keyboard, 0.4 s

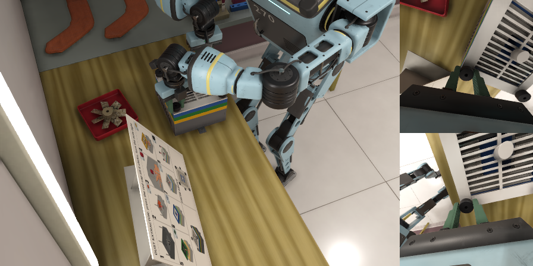R 17 1099 1115, 0 100 0, -93 0 -36, 30. L -74 1101 906, 0 100 1, 83 0 55, 30. Base. Camera 1240, 0 81 59, 100 0 0

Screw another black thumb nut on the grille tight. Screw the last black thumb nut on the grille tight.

R> r2 z18 L> r2 z20
